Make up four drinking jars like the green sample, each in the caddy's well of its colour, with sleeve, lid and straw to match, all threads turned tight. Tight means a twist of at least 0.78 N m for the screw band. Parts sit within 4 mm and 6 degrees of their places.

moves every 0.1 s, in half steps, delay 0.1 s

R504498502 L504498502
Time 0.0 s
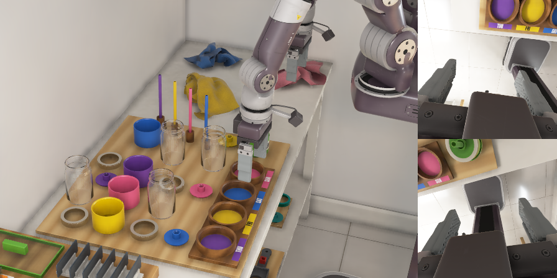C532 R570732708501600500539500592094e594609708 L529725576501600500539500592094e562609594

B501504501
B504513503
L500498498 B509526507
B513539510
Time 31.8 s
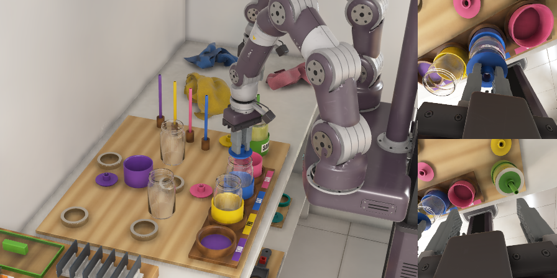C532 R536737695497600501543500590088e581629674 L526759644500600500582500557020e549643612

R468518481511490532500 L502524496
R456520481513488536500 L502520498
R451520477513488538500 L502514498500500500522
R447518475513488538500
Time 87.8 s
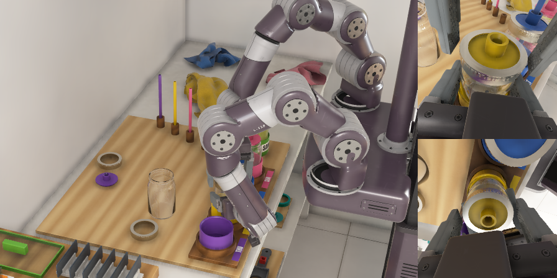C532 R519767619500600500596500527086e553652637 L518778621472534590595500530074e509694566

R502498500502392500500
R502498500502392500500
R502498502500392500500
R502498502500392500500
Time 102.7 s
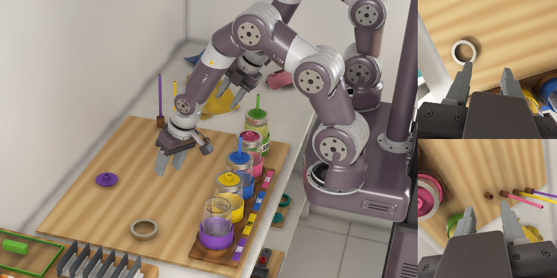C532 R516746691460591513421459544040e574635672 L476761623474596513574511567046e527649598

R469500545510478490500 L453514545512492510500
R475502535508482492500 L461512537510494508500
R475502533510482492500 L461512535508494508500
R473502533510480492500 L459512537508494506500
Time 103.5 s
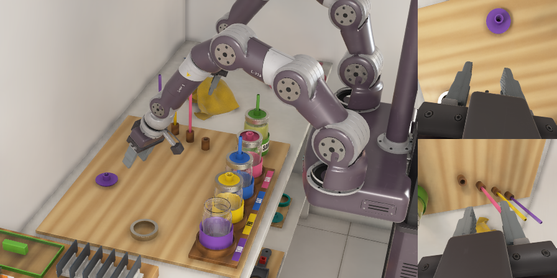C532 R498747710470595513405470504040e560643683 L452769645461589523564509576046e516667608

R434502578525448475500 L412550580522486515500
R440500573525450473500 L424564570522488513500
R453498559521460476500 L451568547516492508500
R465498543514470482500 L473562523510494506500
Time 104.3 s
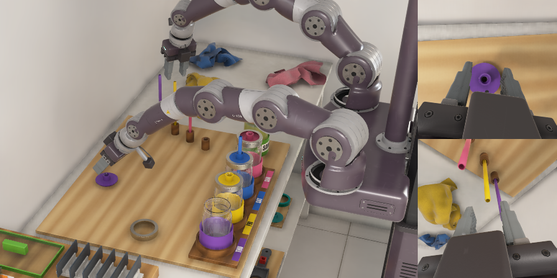C532 R479749733488597522413500451040e543662693 L429789666448579533553500585046e509704616

hold
hold
L502498496
R500498496
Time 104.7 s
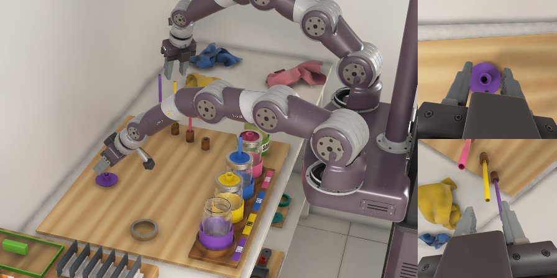C532 R479749733488597522413500451040e543663693 L429789666448579533554500584046e509704615

hold
L502498496
hold
hold
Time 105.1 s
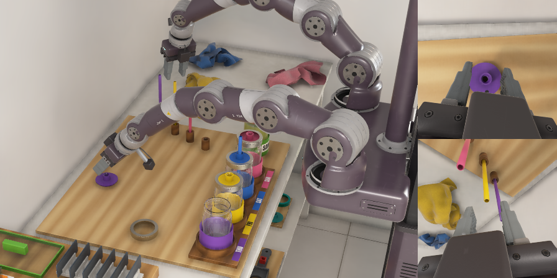C532 R479749733487597522413500451040e543663693 L429789665448579533554500584046e509704615

L504504500
L504512500
L504524500
L502530498
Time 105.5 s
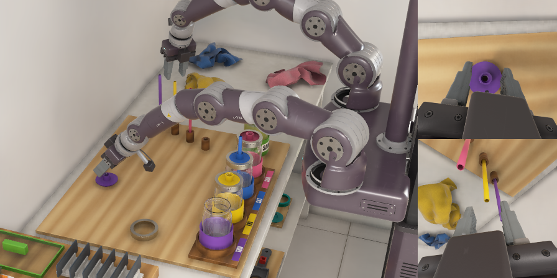C532 R479749733487597522413500451040e543663693 L429791665448579533554500584046e509705615

L502526498
L502514498500500500469
L502506498
hold
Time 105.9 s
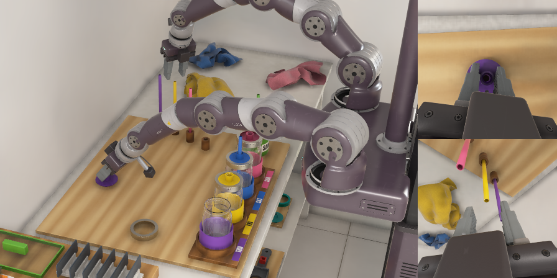C532 R479749733487597522413500451040e543663693 L429796665448579533554500584021e509712615

hold
L502494498
L502470498
L508442494500500500490
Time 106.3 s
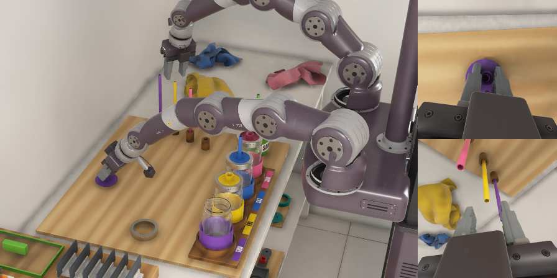C532 R479749733487597522413500451040e543663693 L429796665448579533554500584021e509712615

L533426471500498500500
L561424443
L582434424500496500500
L592450418500496498500
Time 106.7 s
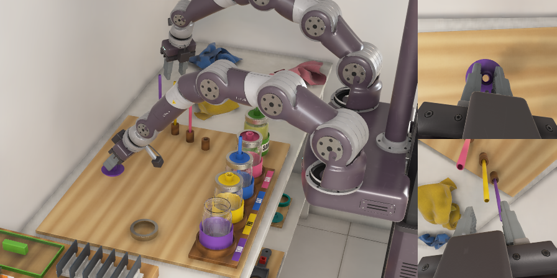C532 R479749733488597522413500452040e543663693 L437781658447578533553500585021e510690614

L594458414498496498500
L594460414498494498500
L594460414498494498500
L594460414498494498500
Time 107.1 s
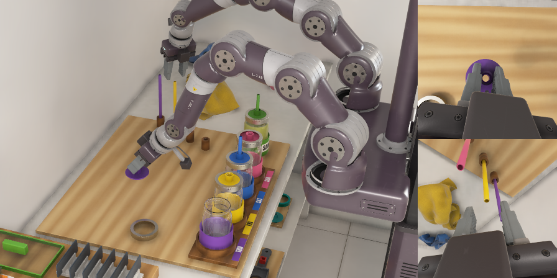C532 R479749733488597522413500452040e543663693 L457772641446578531549500587021e518668607

L594460414500492500500
L594462412500492500500
L594462412498490498500
L594460414498490498500
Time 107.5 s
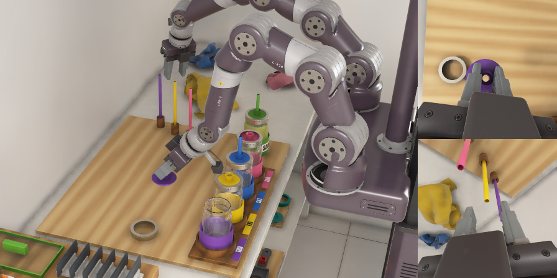C532 R479749733488597522413500452040e543663693 L476764623445578528545500589021e527654598

L594460414500488500500
L594462414500488500500
L594466412498486500500
L588474418498484498500
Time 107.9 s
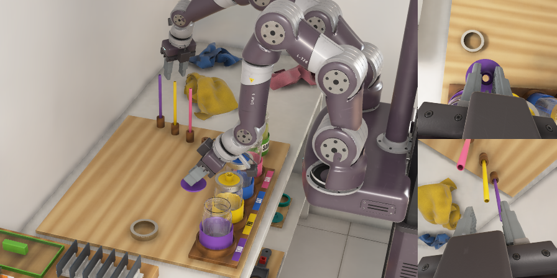C532 R479749733488597522413500452040e542663693 L496755606443578524538500593021e539643588

L568494436500486498500
L545514457500490500500
L523516479498494500500
hold
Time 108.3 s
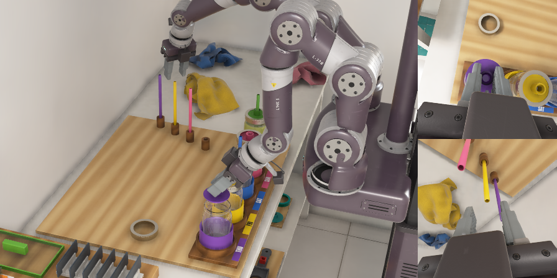C532 R479748733487597522413500452040e542663693 L508755594441579519530500596021e545640582

hold
hold
hold
hold
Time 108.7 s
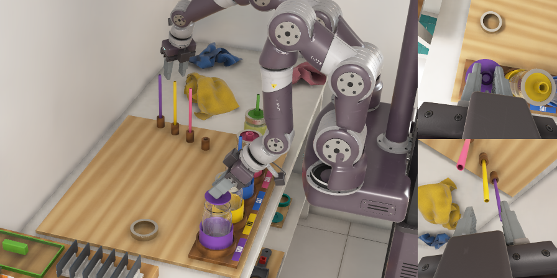C532 R479749733487597522413500451040e542663693 L508755594441579518529500596021e545641583

R500508498502500500500 L500504498
R502522498 L500510498
R502542496 L500516498
R502554498 L502520498
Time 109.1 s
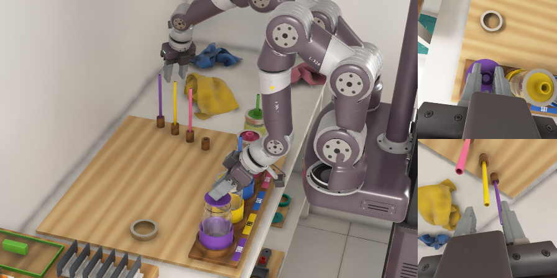C532 R479752732488597523413500452040e542664693 L508757594441579518529500596021e544642583

R500552500 L502522498
R500540500 L502518500
R502528498 L502512500
R504516498500500502468 L504506498500500500521
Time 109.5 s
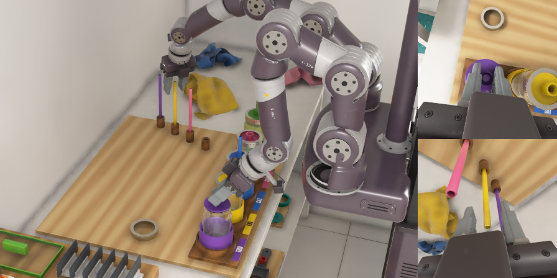C532 R478762732488597523412500452040e539670694 L508761594441579518529500596021e539646584

R502506498
L502502498500500500500
hold
R502494500 L500496500
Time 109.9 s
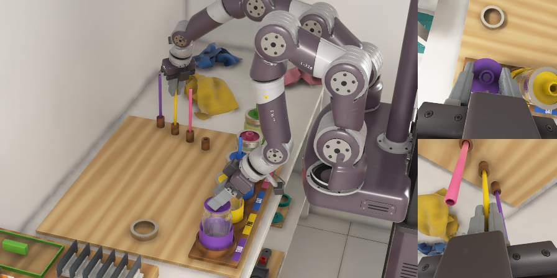C532 R479764732487596523412500452009e539671694 L508762594441579518529500596042e538647585

R502466500500500500497 L502484498
R502430498500500500506 L502470498
R506394492 L502456496500498500500
R510376482 L496448490500496500500
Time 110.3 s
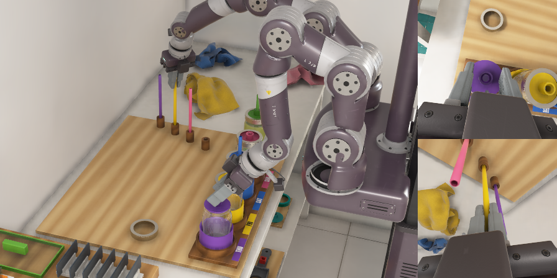C532 R479755732487596523413500452009e541667693 L508758594441579518529500596042e541644584

R519376452 L483450470500488500500
R528392421500496498500 L469460447500478498500
R537416393500490498500 L462472433500472496500
R543440377498486498500 L458480431500472496500
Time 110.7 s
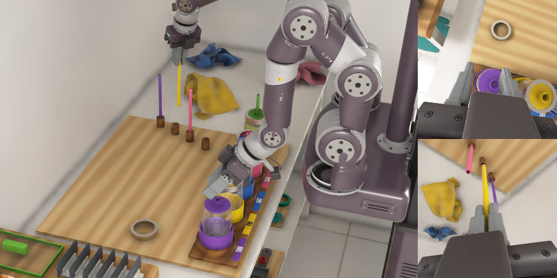C532 R483731721486596523414500450009e549651686 L503749586440580511518500598042e550635578

R547460369498484498500 L458486431500472498500
R549474367498482498500 L458486431498472498500
R547480365498478498500 L458488431498474498500
R549484363498476498500 L460488433500476498500
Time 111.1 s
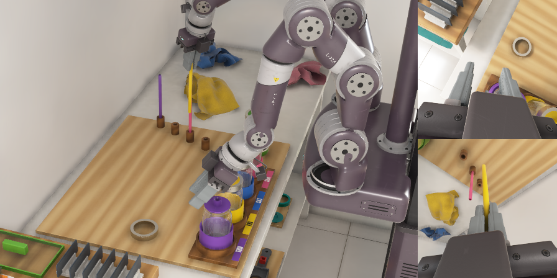C532 R492723694484596522420500440009e561638672 L494746572441581500499500600042e551633573

R549486361498472498500 L463490439500480498500
R549486363498470498500 L469490447500484498500
R549486363498468498500 L477492459498488500500
R549486363496468498500 L485494474498492500500
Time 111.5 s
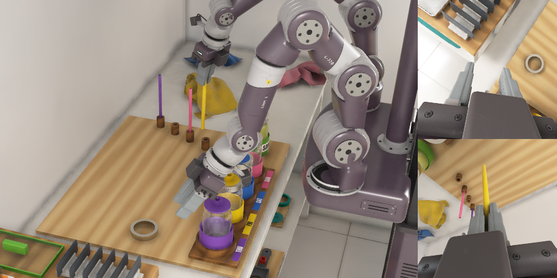C532 R502720666480596519434501425009e572631662 L487744560443582493486499599042e548633569

R549486363496466500500 L492496486
R549486363498466500500 L500496496500498500500
R549490365498464498500 L502498500
R549496371498466498500
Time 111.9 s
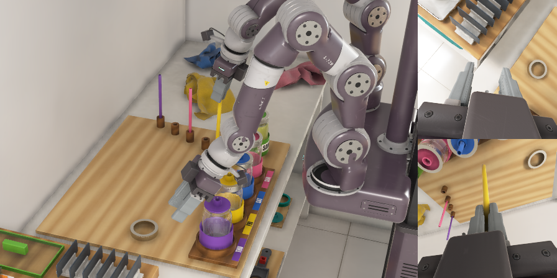C532 R511717638476596514454501411009e581629655 L485744557444582491483500599042e547633568

R538514399496474498500
R524528435496482498500
R513524468
hold
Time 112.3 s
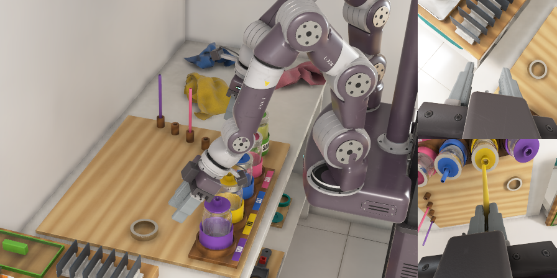C532 R518720620476597509469501405009e582629649 L485744557444582491483500599042e547633568

hold
hold
R502498500
L502498502
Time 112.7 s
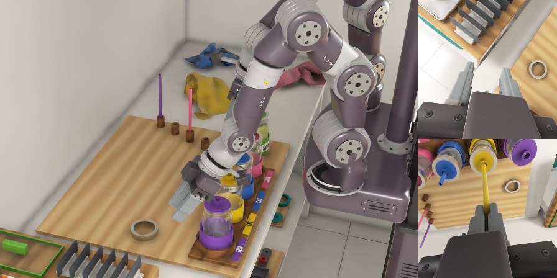C532 R518721619476597508469500405009e582630648 L485744557444582491483500599042e547633568

L502498504
hold
L504498504
hold
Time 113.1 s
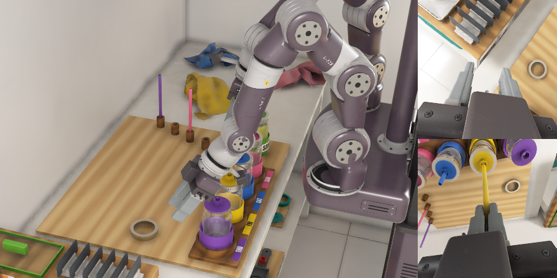C532 R518721619476597508469500405009e582630648 L485744558444582491483500599042e547633568

L502498502
R502502502
R502512502
R502526502
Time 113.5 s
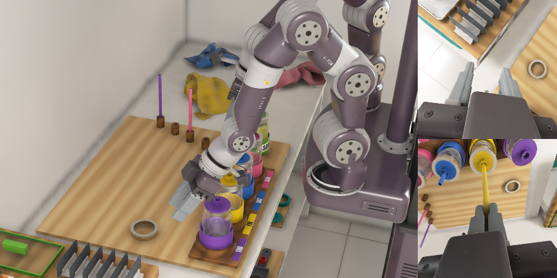C532 R518721619476597508469500405009e582630648 L485744558444582491483500599042e547633568

R502548500500498502500
R502568500
R502582500
R500592498
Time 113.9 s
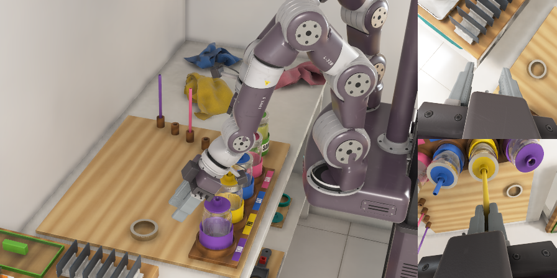C532 R518733619475596508470501405009e578632645 L485744558444582491483500599042e547633568

R500590498
R502584498498500500500
R502568500
R502552500
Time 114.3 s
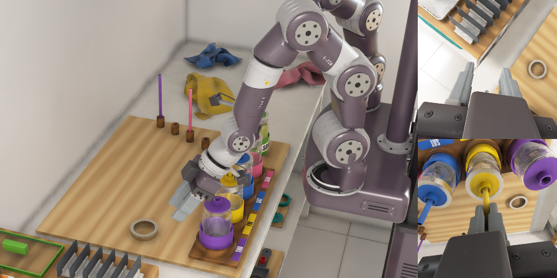C532 R518751619475597509470501405009e569640639 L485744558444582491483500599042e547633568

R502534500
R502520500500500500525
hold
hold
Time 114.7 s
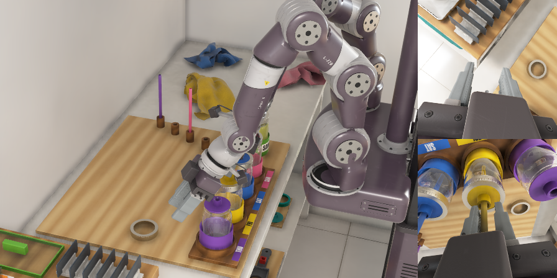C532 R518758619475597509470501405033e565645637 L485744558444582491483500599042e547633568

R502498502
hold
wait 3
R502494500500500502540
R502468502500500502540
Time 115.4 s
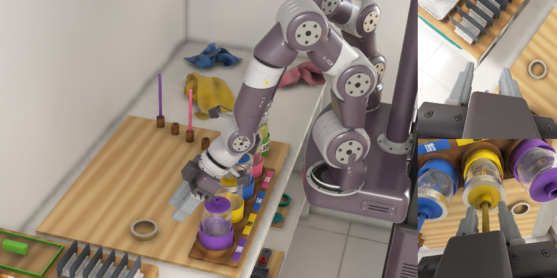C532 R518758619475597508470501405034e565646636 L485744558444582491483500599042e547633568

R500434500498500502540
R480404494490506510520
R460392495480516520500
R465422539474550511500
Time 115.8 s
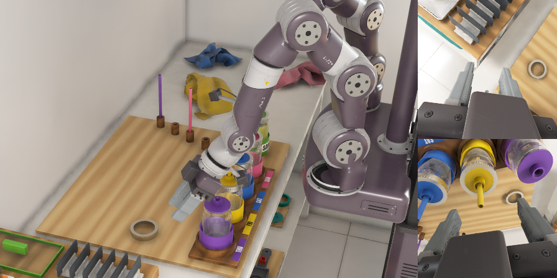C532 R515744617470595504467494406090e570639640 L485744558444582491483500599042e547633568

R486466584470576497500
R498492572480558494500
R501498532492524498500
hold
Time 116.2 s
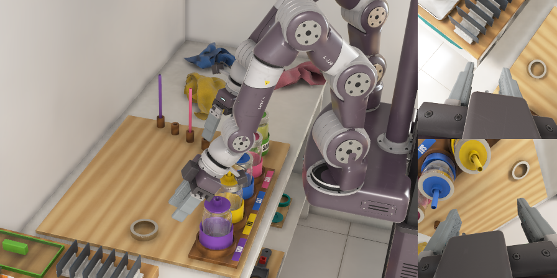C532 R511736629470595500434480427090e575634650 L485744558444582491483500599042e547633568

hold
hold
hold
R504500504
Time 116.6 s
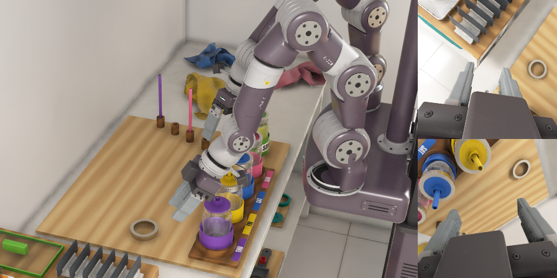C532 R512736629470595501434480428090e575634650 L485744558444582491483500599042e547633568

R504500504
hold
R502500502
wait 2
R519518552490542490500
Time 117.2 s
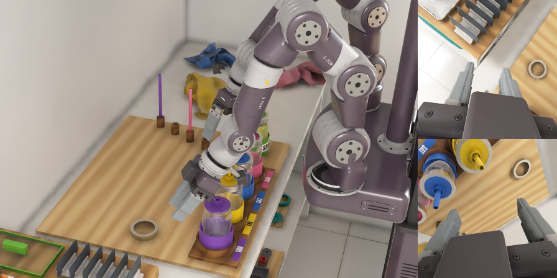C532 R512737629470595501434480428090e575634650 L485744558444582491483500599042e547633568

R536538601478584479500
R537546623472602483500
R523542623472602493500
R497534626476596511500
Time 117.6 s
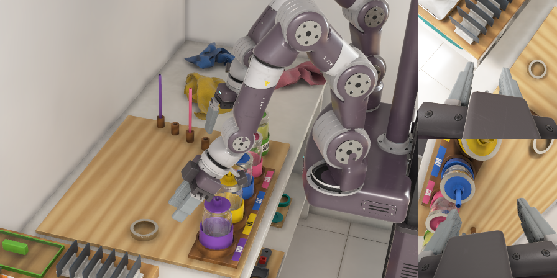C532 R517743645480598500407481469090e573634656 L485744558444582491483499599042e547633568

R473526631481588530500
R465514639489580542500
R469506645493574546500e495512552 L504498504502498500540
R484498650495568546500e495512554 L515502532514490498540
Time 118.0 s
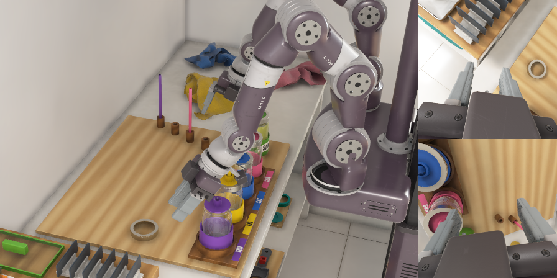C532 R512749672464593503412466534090e571637666 L485744558444582491483500599042e547633568

R502498654495560546500e501518562 L528506565526482495540
R533510637493542540500e506524568 L544510603538472487512
R560528603487522532500e508532584 L553514627546466481500
R577540540473498523500e510534596 L559516639547464477500e507496524
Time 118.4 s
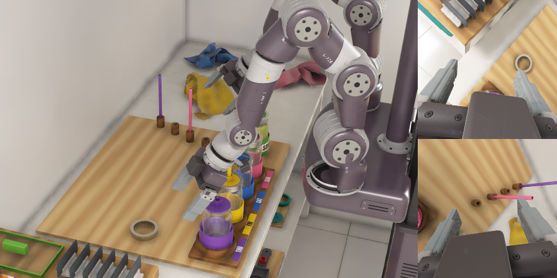C532 R512750701442579518447447566090e571640679 L490745570448586498470485594090e549632572

R580542482460484519500 L561516639543464473500
R573530444452480519500 L559514633535466471500
R564514431452482517500 L555514625529468471500
R556498425450484517500 L555512627525468471500e507512548
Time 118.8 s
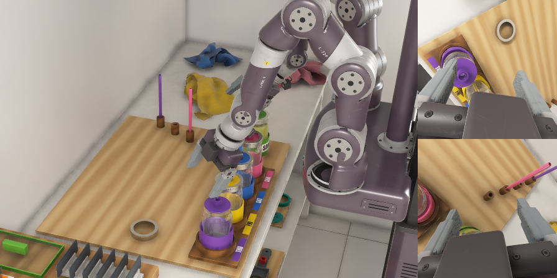C532 R528758701430571494451457576090e574648699 L502749597463592511443468576090e551632581

R554484419444484519500 L563512636519464468500e509516554
R554476415438486521500 L567510644513458466500e510520564
R552472421435490522500 L567510642507454468500e504522574
R539510439448492517500 L569514640505450468500e496524588
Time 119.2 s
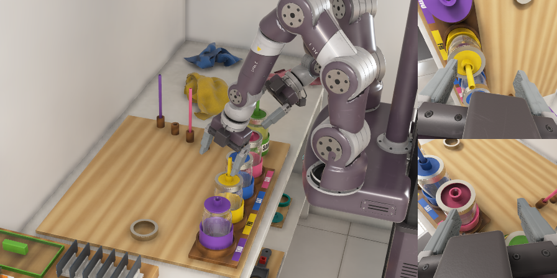C532 R539756685424552463447482583090e581657714 L512752623479597515419475553090e551635593

R521570466468496509500 L565514636501446472500
R506598484486498504500 L561514631495442476500
R502588492 L559514629490440480500
R502554496 L551510609492446484500
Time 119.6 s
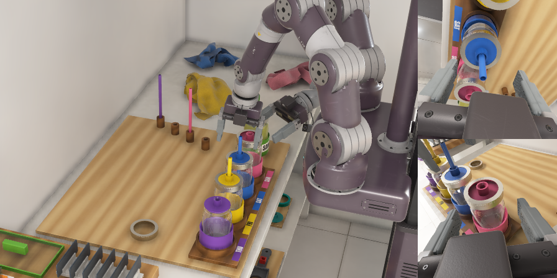C532 R544766677421533449445499584090e584681727 L525755651493599507402492517090e552641611

R502524496 L540508583492454490500
L525504551496470494500
R500498496500500498500 L511502522
hold
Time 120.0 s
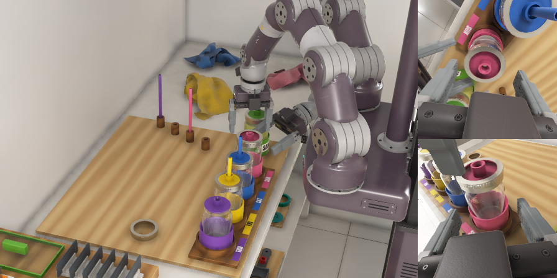C532 R544774677421534449445499584090e583689729 L534757669499600499401499485090e553649625

hold
R502498500 L502498498500500500500
hold
R498500496
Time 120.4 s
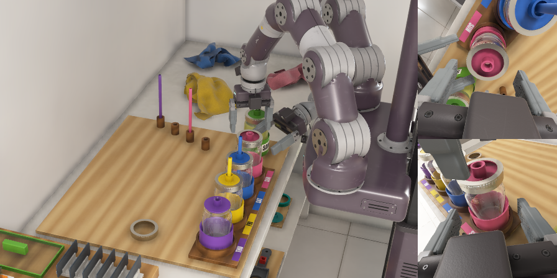C532 R544773677421534448445500584090e583689728 L534757670500600500401500484090e553650625

R484502484 L500506494
R469508471 L500518492
R455514465 L500532494
R451516465 L500538496
